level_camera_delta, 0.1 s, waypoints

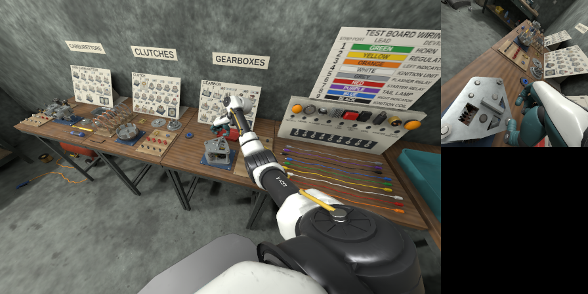R -1 554 623, 1 100 0, -95 1 31, 17, tips 17 25 107, 17 69 108, 7 44 72, -10 41 61, -22 40 55. Base. Head -29 46. Camera 688, 0 72 69, 100 0 0

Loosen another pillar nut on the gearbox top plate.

R480500490500527500501t500500500i500500500m500500502r500498503l500500502 B500500500 E502499
